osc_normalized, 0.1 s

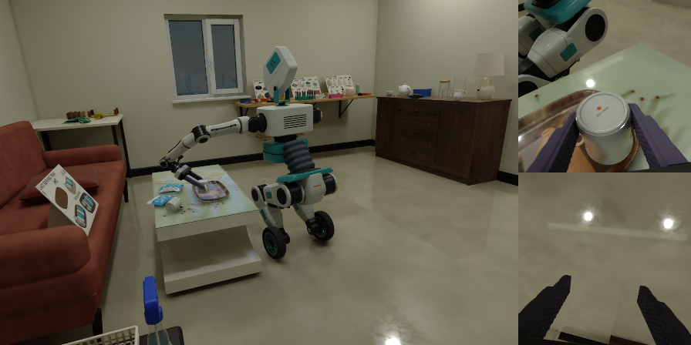R 422 -378 137, -35 -49 -80, 91 -37 -17, 90. L 114 549 94, -54 -64 -55, -77 64 0, 66. Base. Camera -1614 1156 685, 83 -48 -28, -51 -86 -5

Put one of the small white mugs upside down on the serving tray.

[0.000, 0.000, 0.000, 0.000, 0.000, 0.000, -0.41, -0.002, -0.012, -0.020, 0.000, 0.000, 0.000, 0.13, 0.000, 0.000, 0.000]
